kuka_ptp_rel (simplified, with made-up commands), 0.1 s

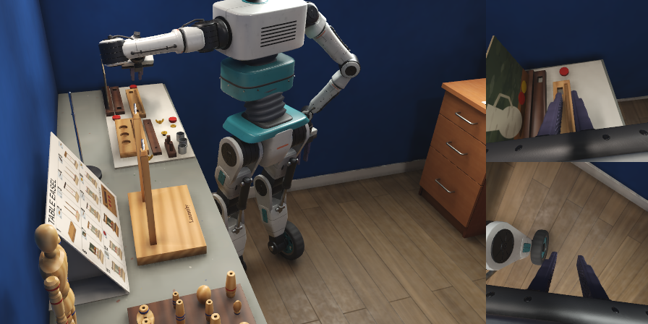R joints -30 41 -36 83 -164 36 -141, 71 -341 486, 0 0 -100, 0 -100 0, 42. L joints 76 77 -94 120 -126 42 -142, 515 292 923, 61 -21 -77, -33 -94 0, 19. Torso joints 393. Base. Camera -1283 1132 1728, 65 -53 -54, -62 -79 3

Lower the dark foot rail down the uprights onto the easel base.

L: PTP_REL {A1 -1.48, A2 2.72, A3 -0.81, A4 -0.57, A5 0.73, A6 -3.31, A7 -2.79}
